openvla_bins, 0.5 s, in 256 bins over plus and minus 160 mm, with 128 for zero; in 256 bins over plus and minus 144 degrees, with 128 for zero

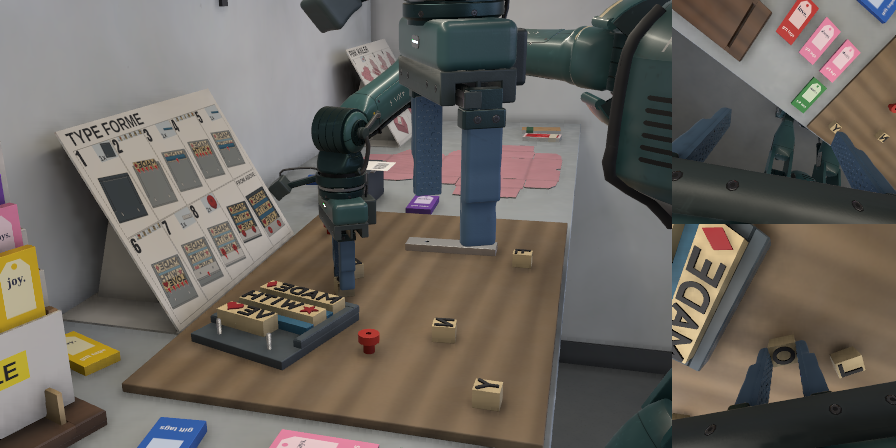R 12 74 1078, 3 95 30, -21 -28 94, 27. L 78 -17 521, 3 95 30, -14 -29 95, 110. Base. Camera 430, -3 -95 -30

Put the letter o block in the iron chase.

114 99 94 128 136 131 41 128 128 128 128 128 128 255 128 128 128
